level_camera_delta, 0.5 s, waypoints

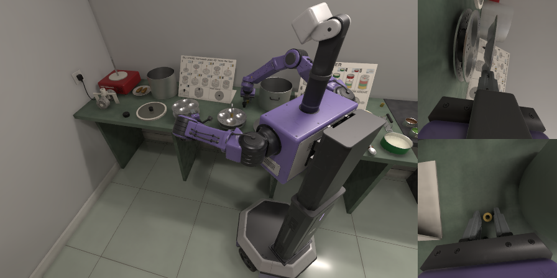R 228 849 1273, 11 91 41, 97 0 -25, 30. L -156 793 1090, -26 2 97, -1 -100 2, 3. Base. Camera 871, -4 69 72, 100 6 0

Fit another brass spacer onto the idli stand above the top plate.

R500501499500500500470 L500499500500500500497 B500500500
